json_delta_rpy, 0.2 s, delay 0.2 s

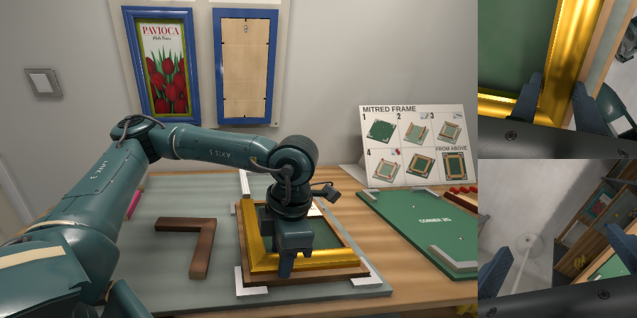R 323 -355 337, 0 0 -100, 0 100 0, 110. L 349 146 47, 1 1 -100, -74 -67 -1, 35. Base. Head 37 24. Camera 103 56 366, 73 56 -40, 61 -79 0

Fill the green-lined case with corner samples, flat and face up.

{"left": {"position": {"x": 0.2, "y": 0.0, "z": 5.5}, "grip": 0.21}}
